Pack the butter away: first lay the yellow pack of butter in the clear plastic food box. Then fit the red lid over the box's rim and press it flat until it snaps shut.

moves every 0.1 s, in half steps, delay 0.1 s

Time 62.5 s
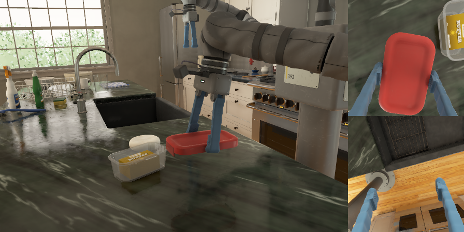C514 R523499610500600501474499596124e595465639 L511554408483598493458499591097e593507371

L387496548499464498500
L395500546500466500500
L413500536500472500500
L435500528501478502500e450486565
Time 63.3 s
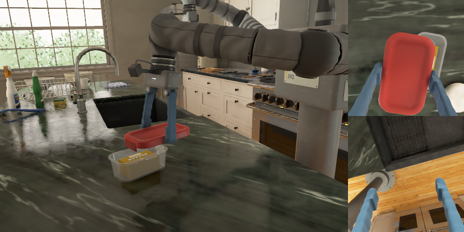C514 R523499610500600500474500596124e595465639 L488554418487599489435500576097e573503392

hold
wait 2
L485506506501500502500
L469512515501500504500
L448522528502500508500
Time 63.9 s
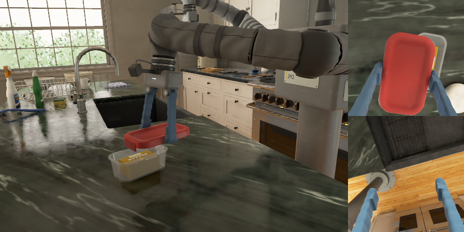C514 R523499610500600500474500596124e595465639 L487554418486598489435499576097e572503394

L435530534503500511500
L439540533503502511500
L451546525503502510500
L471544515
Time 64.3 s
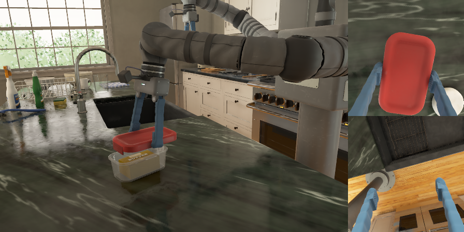C514 R523499610500600500474500596124e595465639 L477559423482598491436495577097e567508402

L485538506501500504500
L490526503
L492516502502500499500
L492508502503500495500
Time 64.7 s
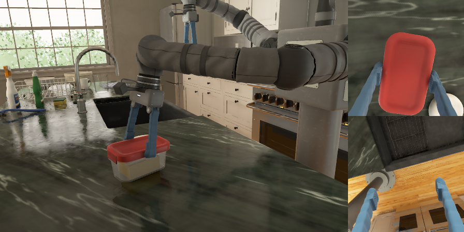C514 R523499610500600500474500596124e595465639 L474566425479598492436493577097e566511404

L496506501502500491500
L496508501495500491500
L498510501491500490500
hold
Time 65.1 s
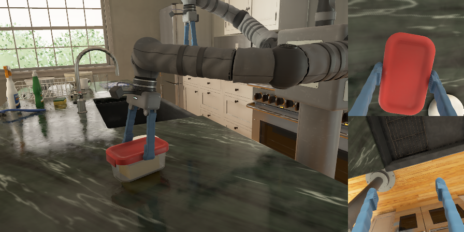C514 R523499610500600500474500596124e595465639 L473567425485599493436496577097e563509409

L498508501493498496500
hold
L500500500498500501500
hold
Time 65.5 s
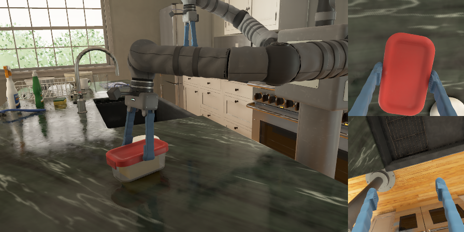C514 R523499610500600500474500596124e595465639 L473568425487599489436500577097e562509412

hold
L500500500
hold
L500506500
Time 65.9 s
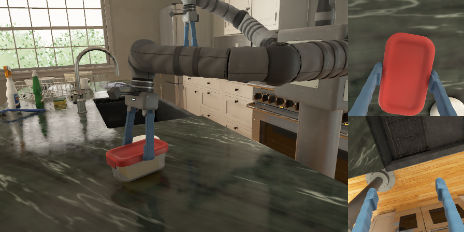C514 R523499610500600500474500596124e595465639 L473568425487598489436500577097e563509411

L500514500
L500520500
L500522500
L500524500
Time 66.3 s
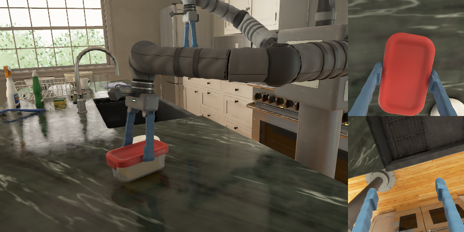C514 R523499610500600500474500596124e595465639 L473569425486598488436500577097e563510411

L500526500
L500528500
L500526500
L500518500
L500508500
L500500500
L500492500
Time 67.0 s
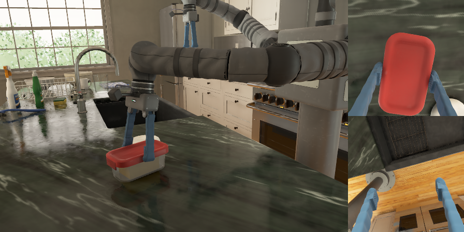C514 R523499610500600500474500596124e595465639 L473569425486598488436501577097e563509411

L500490500
hold
hold
hold
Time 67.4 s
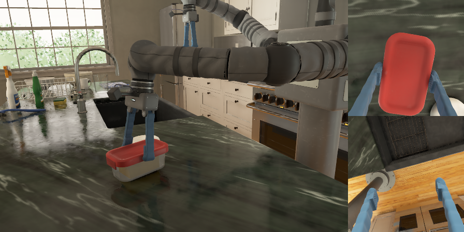C514 R523499610500600500474500596124e595465639 L473568425487598489436500577097e563509411

hold
L500500500
L500504500500500500513
L500506500
hold
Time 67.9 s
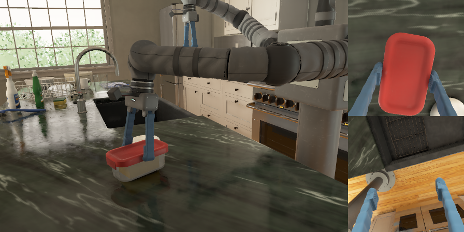C514 R523499610500600500474500596124e595465639 L473568425487598489436500577097e563509411

hold
hold
hold
L500498500500500500514
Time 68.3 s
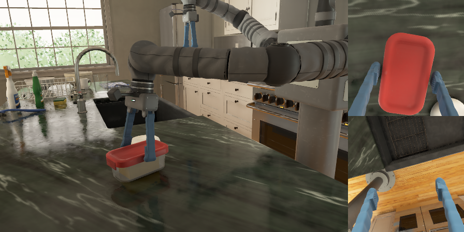C514 R523499610500600500474500596124e595465639 L473568425487598489436500577110e563509412

L502480501
L505458503
L516428506
L528408508
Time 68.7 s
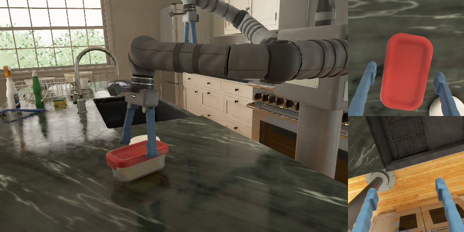C514 R523499610500600500474500596124e595465639 L474563425487598489436500577124e563506410

L543396510
L553400509e523450458
L550418506
L539440505501500498500
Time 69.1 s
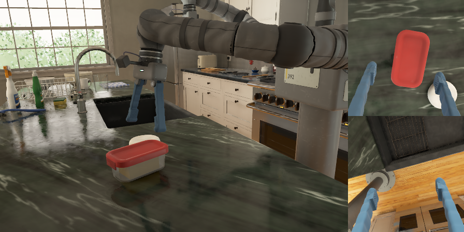C514 R523499610500600500474500596124e595465639 L482546427486598488436500577124e567497403

L524466503
L511486503
hold
hold
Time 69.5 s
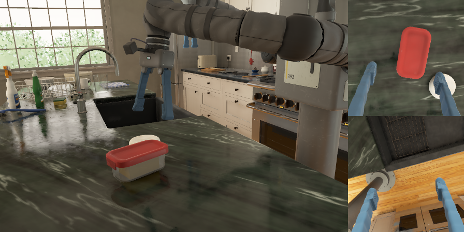C514 R523499610500600500474500596124e595465639 L485541427487599489436500577124e568495401

hold
hold
hold
hold
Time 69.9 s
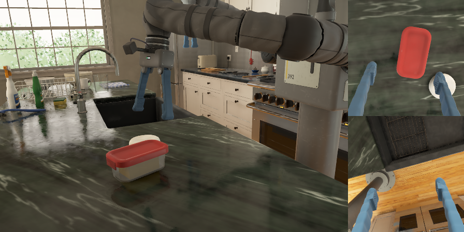C514 R523499610500600500474500596124e595465639 L485541427487599489436500577124e568495402

hold
hold
hold
hold
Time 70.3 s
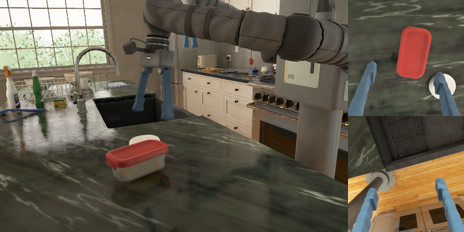C514 R523499610500600500474500596124e595465639 L485541427487599489436500577124e568495402

done
